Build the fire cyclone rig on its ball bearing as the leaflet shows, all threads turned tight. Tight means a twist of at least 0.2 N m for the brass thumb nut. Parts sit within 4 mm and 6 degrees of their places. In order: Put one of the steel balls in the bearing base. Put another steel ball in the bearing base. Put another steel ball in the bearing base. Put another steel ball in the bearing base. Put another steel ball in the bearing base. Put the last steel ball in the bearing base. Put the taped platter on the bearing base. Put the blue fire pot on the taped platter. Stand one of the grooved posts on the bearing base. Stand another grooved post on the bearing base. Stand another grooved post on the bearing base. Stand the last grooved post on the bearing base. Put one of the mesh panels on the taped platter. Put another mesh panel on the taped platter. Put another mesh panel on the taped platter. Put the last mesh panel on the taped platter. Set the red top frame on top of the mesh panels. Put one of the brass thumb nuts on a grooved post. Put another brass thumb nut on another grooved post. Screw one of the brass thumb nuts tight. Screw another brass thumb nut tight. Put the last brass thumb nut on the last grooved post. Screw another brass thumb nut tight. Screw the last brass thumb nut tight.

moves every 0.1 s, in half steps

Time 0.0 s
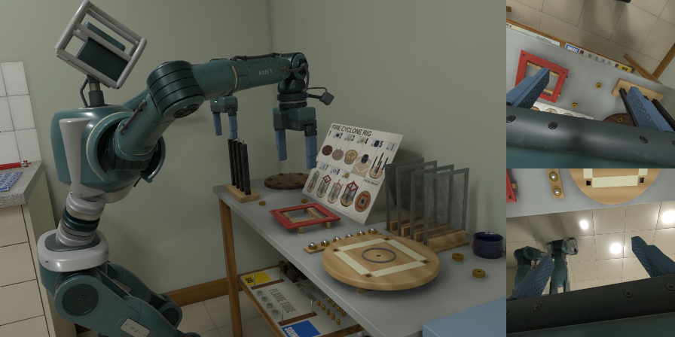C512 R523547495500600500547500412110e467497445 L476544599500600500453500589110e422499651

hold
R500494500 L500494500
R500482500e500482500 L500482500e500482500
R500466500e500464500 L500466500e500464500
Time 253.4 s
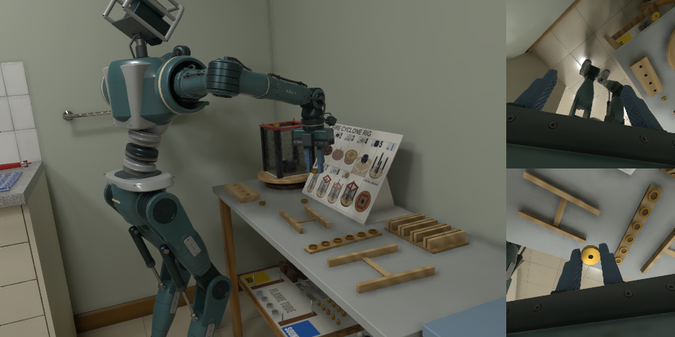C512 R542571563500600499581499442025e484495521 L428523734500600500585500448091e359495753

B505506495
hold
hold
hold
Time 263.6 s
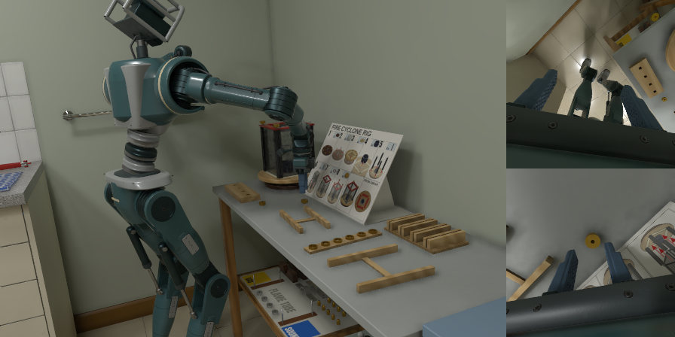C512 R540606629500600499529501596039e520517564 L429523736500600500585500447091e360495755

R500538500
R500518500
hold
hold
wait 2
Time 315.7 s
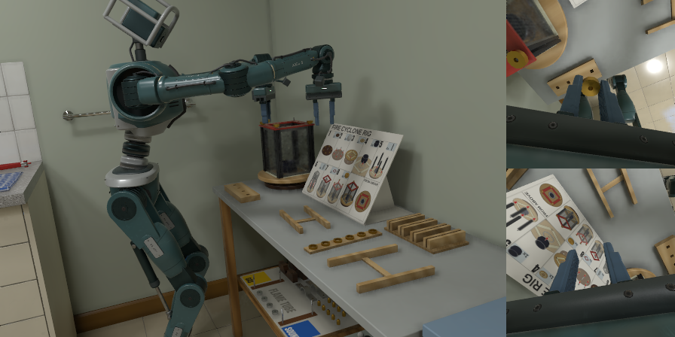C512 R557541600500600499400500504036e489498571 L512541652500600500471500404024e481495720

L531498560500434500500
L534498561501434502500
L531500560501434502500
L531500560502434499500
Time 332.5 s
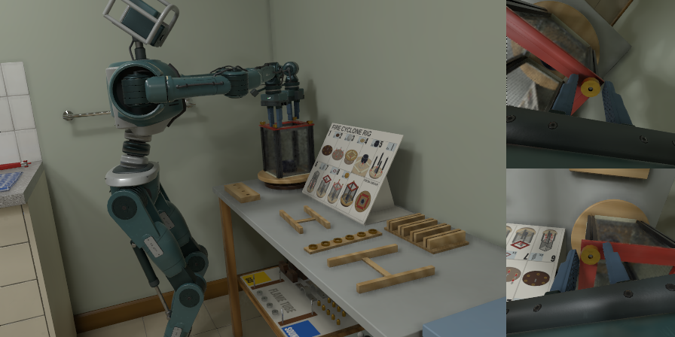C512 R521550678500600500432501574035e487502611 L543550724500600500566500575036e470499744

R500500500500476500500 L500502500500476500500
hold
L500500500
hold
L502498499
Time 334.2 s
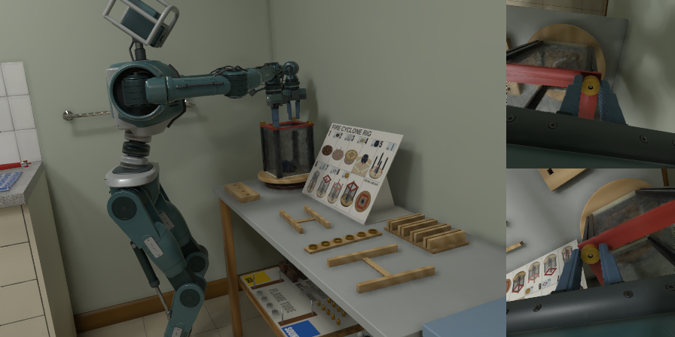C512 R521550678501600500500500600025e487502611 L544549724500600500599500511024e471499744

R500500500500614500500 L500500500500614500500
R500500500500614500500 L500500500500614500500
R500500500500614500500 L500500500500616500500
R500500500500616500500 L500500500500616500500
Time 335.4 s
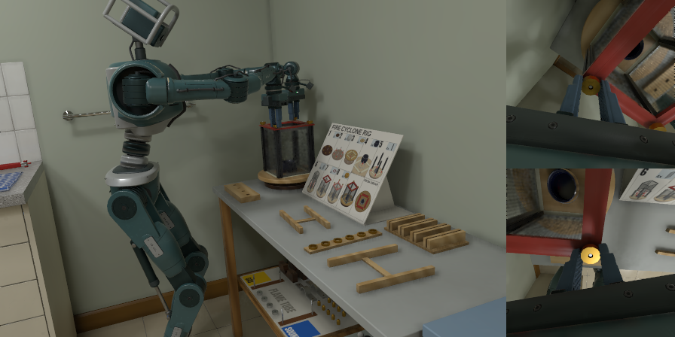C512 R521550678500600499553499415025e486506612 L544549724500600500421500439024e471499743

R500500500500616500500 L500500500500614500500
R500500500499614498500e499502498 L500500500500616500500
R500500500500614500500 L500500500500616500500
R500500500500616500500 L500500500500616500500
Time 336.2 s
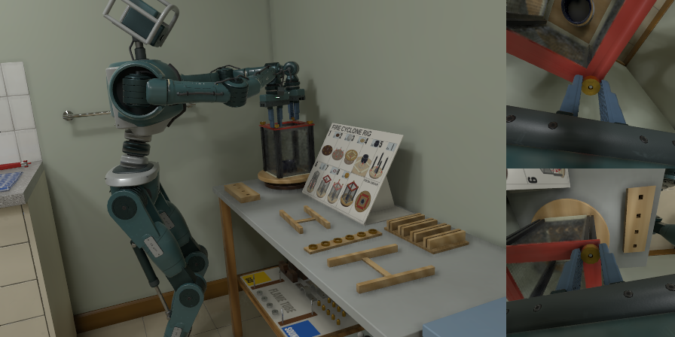C512 R521550678500600499408500461025e485509613 L544549724500600500452500588024e471499743

R500500500499608498510 L500500500500606500511
R502500499499566498500 L500500500500568500500
R500500500500524500500 L500500500500526500500
hold
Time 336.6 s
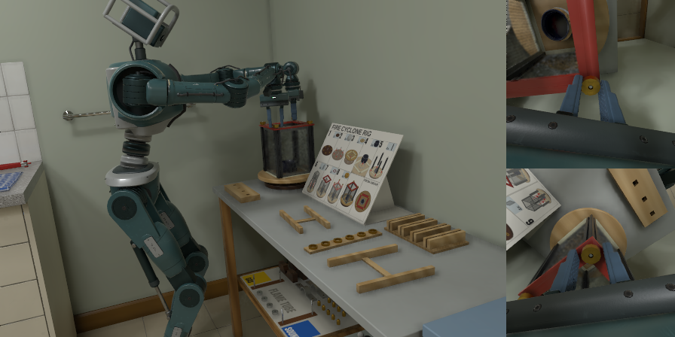C512 R521550678500600499401500512035e485509613 L544549724501600500501500600024e471499744

hold
hold
R500500500500492500500 L500500500500492500500
R500500500500452500500 L500500500500452500500
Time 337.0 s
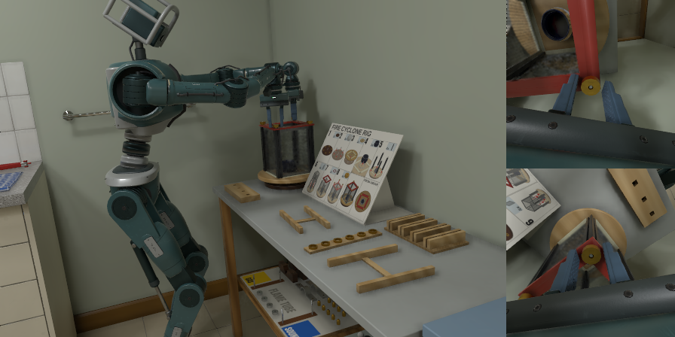C512 R521550678500600499401500510035e485509613 L544549724501600500499500600035e471499744

R500500500500408500500 L500500500500408500500
R500500500500390500500 L500502500500390500500
R500500500500386500500 L500502500500386500500
R500500500500386500500e503488495 L500500500500386500500e501494498
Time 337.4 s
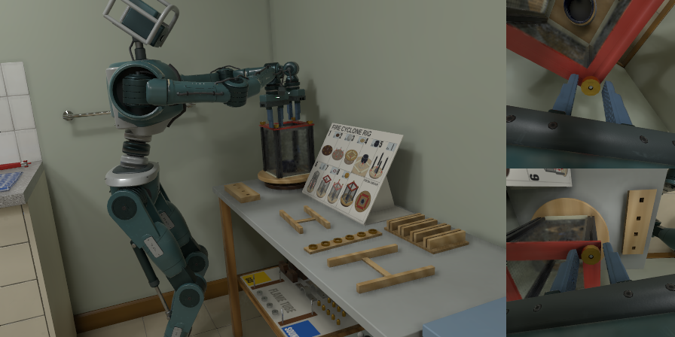C512 R521550678500600499421500439035e486509613 L544550724500600500431500572035e471499743

R500500500500384500500 L500500500500384500500
R498500501500384500500 L500498500500384500500
R498500501498386501500 L500500500500386500500
R500498500498384501500 L500500500499386498500
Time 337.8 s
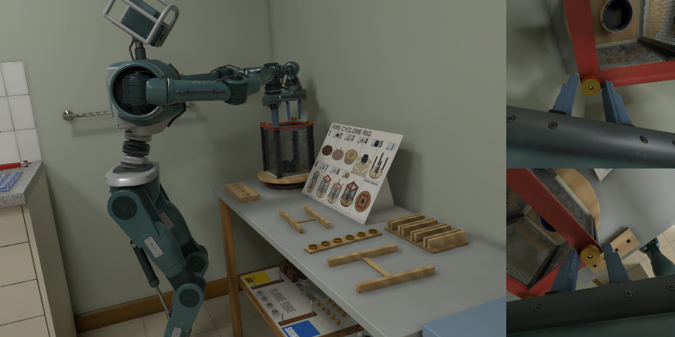C512 R521550678501600499496499400035e486507612 L544550724500600500400500494035e471499743

R500498500500386500500e504486499 L500500500499386498500
R500500500500386500500 L500500500500384500500
R500500500500384500500 L500500500500384500500
R500500500498384501500 L500500500500386500500
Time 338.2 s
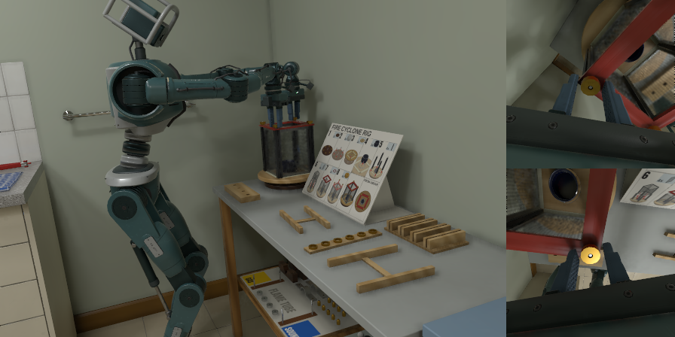C512 R521550678501600500573499432035e486505612 L544550724500600500440500420035e471499743

R500500500498384501500 L498500501500386500500
R500500500500386500500 L500500500500386500500
R500500500500386500500e502492499 L500500500500386500500
R500500500500386500500 L500500500500386500500
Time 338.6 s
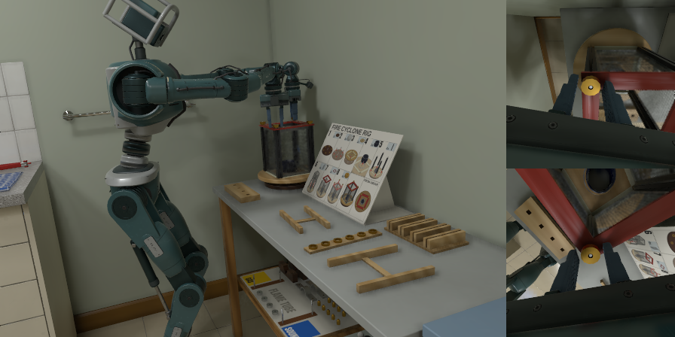C512 R521550678501600500599500511035e486504611 L544549724500600500521500402035e471499743

R500500500500386500500 L500500500499384498500
R500502500500386500500 L500502500500384500500
R502500499500386500500e501492498 L500500500500386500500
R502500499500384500500 L500500500500386500500e498498501
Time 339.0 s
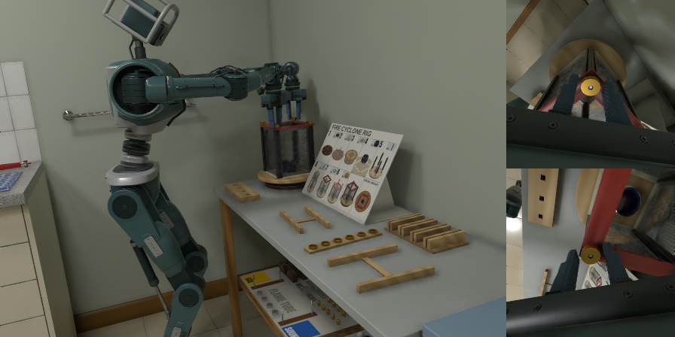C512 R521550678500600500556500583035e487503611 L544550724500600500588500453035e471499744

R500500500500384500500 L500498500500386500500
R498498501499386498500 L500498500500386500500
R498500501499386498500 L500502500500386500500
R500500500500386500500 L500502500500386500500
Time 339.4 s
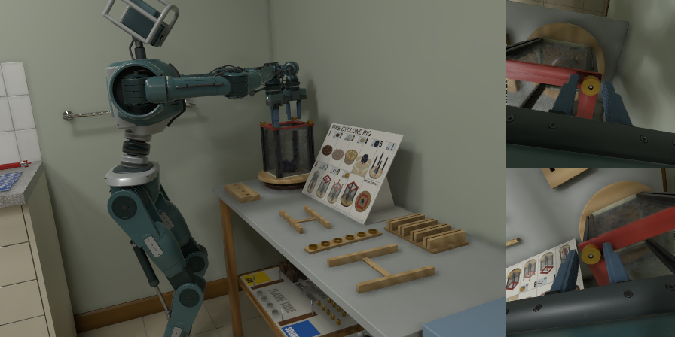C512 R521550678501600500473500596035e487502611 L544549724501600500593500537035e471499744

R500500500498394501500e501492502 L500500500500394500500
R500500500500434500500 L500500500500434500500e498500501
R500500500500476500500 L500498500500476500500
R500500500 L500498500
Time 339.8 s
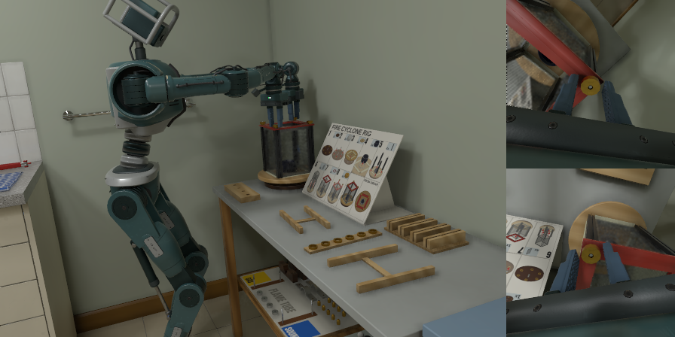C512 R521550678501600500429500570035e487501611 L544549724501600500563499578035e471499744

L500502500500500500500
hold
hold
hold
R501498502500500500465 L501502502500500500465
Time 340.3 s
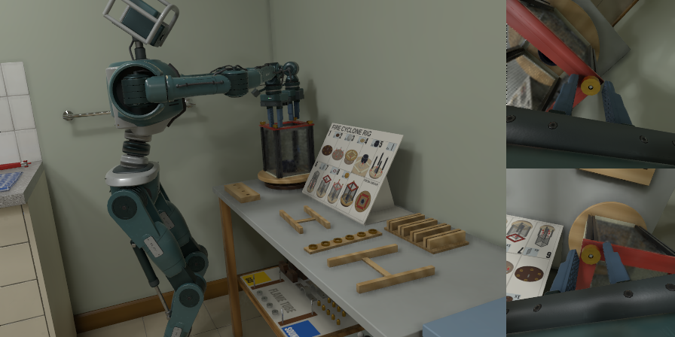C512 R521550678500600500429501571035e487501611 L544549724501600500563499578035e471499744

hold
hold
hold
R500500500500508500500 L500500500500508500500
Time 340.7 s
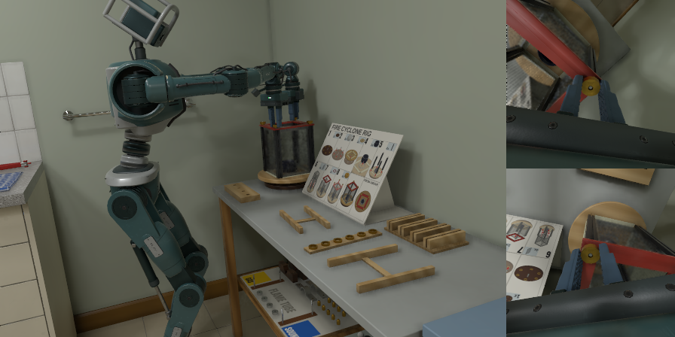C512 R521550678501600500430501571025e487501611 L544550724501600500563500577024e471499744

R500500500500548500500 L500500500500548500500
R500500500500592500500 L500500500500590500500
R500500500500610500500 L500500500500610500500
R500500500500614500500 L500500500501614502500
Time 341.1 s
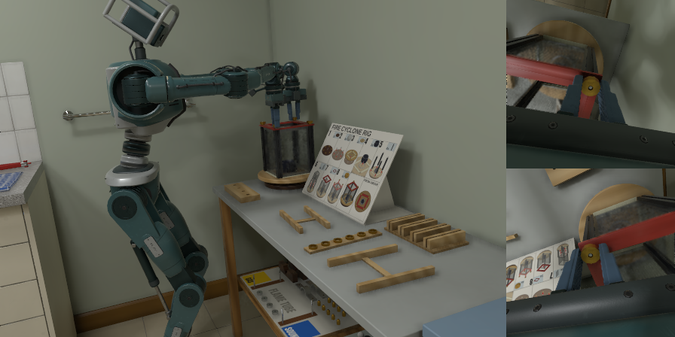C512 R521550678500600499488501599025e486502611 L544550724501600500598499522024e471499744

R500500500500616500500 L500500500501616502500
R500500500500614500500e499498498 L500500500500616500500
R500500500502614499500 L498500501500616500500
R500500500502616499500 L500500500500616500500
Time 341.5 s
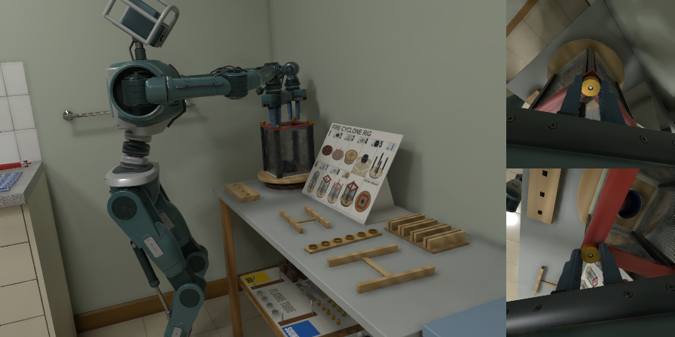C512 R521550678500600500568500573025e486502611 L544550724500600500580500440024e471499743

R500500500500616500500 L500500500500616500500
R500500500500616500500 L500500500500614500500
R500500500500616500500 L498500501500614500500
R500500500500614500500e498502501 L500500500500614500500
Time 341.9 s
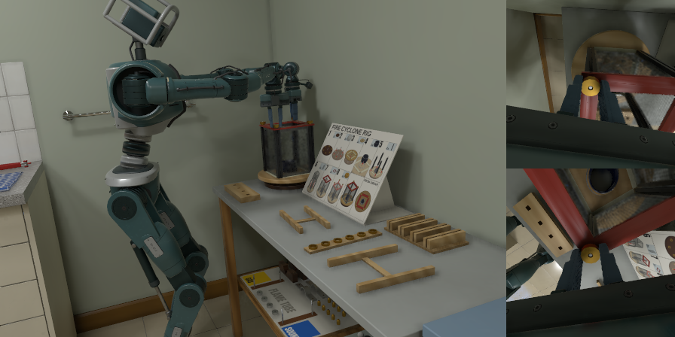C512 R521550678500600499600500496025e486504612 L544550724500600500507499400024e471499743

R499500502500616500500 L500500500502616499500
R500500500500616500500 L500500500502616499500
R500500500502614499500e502506501 L500500500500616500500
R500500500502614499500 L500500500500616500500
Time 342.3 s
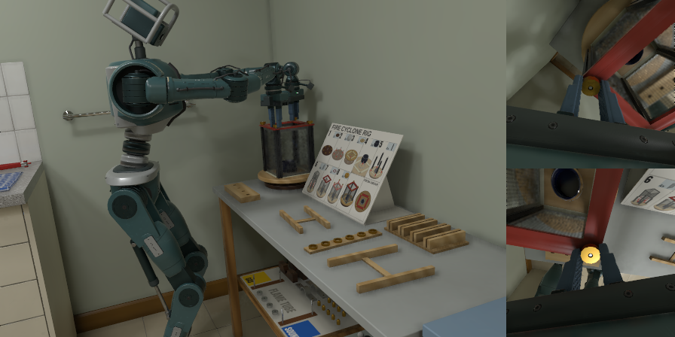C512 R521550678500600500562500421025e486505612 L544550724500600500428500431024e471499743

R500500500500616500500 L500500500502616499500
R500500500500616500500e501500502 L501500502502614499500
R500500500500616500500 L501500502502614499500
R500500500500614500500 L500500500500616500500
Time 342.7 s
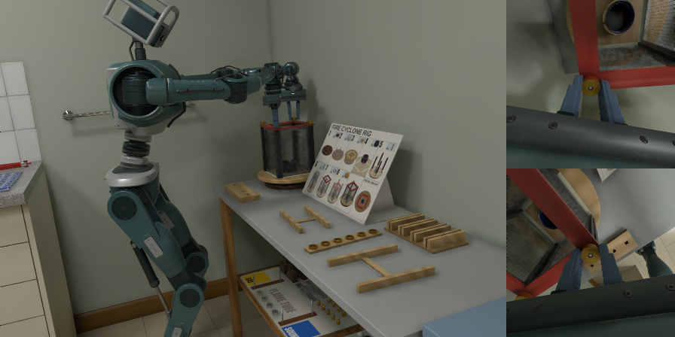C512 R521550678500600499480499402025e486506612 L544550724500600500400500510024e471499743

R500500500500616500500 L501500502500616500500
R500500500500616500500 L501500502502614499500
R500500500500616500500 L500500500502616499500
R500500500500616500500e499504502 L500500500500616500500
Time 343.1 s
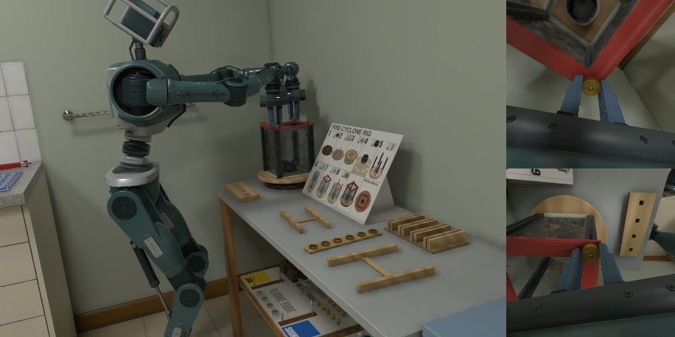C512 R521550678500600499412500452025e485508613 L544550724501600500443500582024e471499744

R500500500500616500500 L500500500500616500500
R499500498500606500510 L500500500500606500512
R499500498500566500500 L500500500500566500500
R500500500500524500500 L500500500500526500500
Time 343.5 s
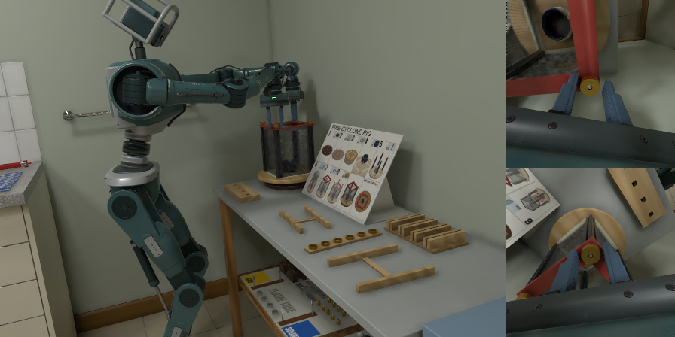C512 R521550678500600500401500512035e485510613 L544550724500600499501501600036e471499744

hold
R500500500500492500500 L500500500500492500500
R500500500500452500500 L500500500500450500500
R500500500500408500500e503488495 L500500500500408500500
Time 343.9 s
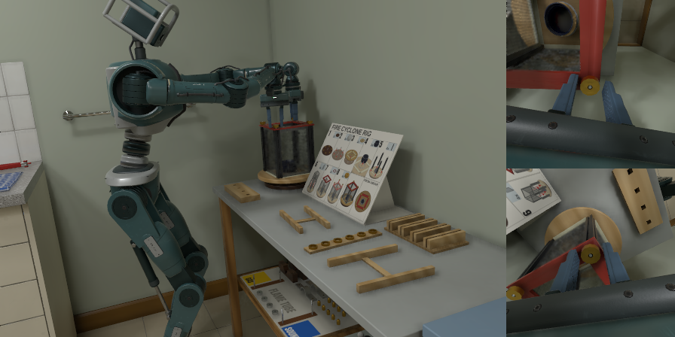C512 R521550678500600499401500488035e485510613 L544550724501600500477501597036e471499744

R500500500500388500500 L500500500500390500500
R502500499500386500500 L500500500500386500500
R500500500500386500500 L500500500500384500500
R500500500500384500500 L500500500500384500500
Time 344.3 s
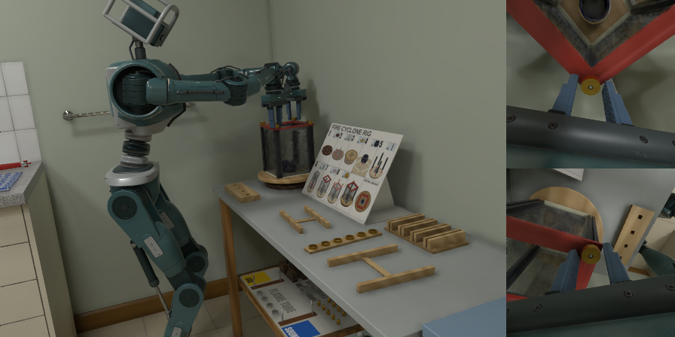C512 R521550678500600499445500417035e486508613 L544550724501600500411500546036e471499744

R500500500500384500500e503488497 L500500500500384500500e500494500
R500500500500386500500 L500500500500386500500
R500500500500384500500 L500500500500384500500
R498500501500384500500 L500500500500384500500
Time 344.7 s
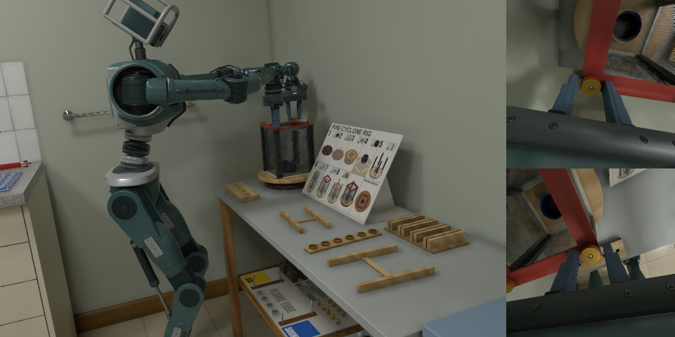C512 R521550678500600500528500404035e486506612 L544550724500600500407500462036e471499743

R500500500500386500500 L500500500500386500500
R500500500498386501500e500488500 L500500500499386498500
R500500500498384501500 L500500500499384498500
R501500502500384500500 L500500500500384500500
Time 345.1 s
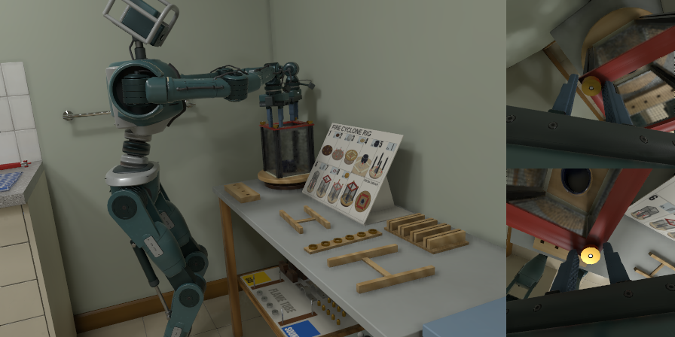C512 R521550678500600499591499459035e486504612 L544550724500600500468500405036e471499744

R500500500500386500500 L500500500500386500500
R500500500500386500500 L500500500500386500500
R500500500500386500500e501492496 L500500500500386500500
R500500500500384500500 L500500500500384500500
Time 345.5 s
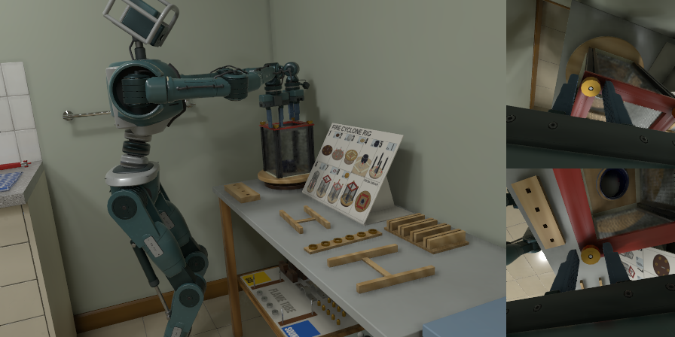C512 R521550678500600500591500542035e486504612 L544550724500600500551500414036e471499743

R500500500500384500500 L500500500500384500500
R500500500500384500500 L500500500500384500500
R500500500500386500500e502490499 L500500500500386500500
R500500500500386500500 L500500500500386500500e498498501
